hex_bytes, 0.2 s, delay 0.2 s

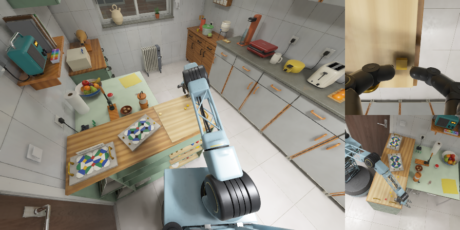R 138 870 944, 0 100 0, -39 0 92, 23, tips 0 -24 158, 30 125 157, 0 22 160, -30 124 157. Base. Camera 907, 0 79 62, 100 0 0

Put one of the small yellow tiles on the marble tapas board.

8028028498008007B9D97800800800800800800800800800800800800800800800
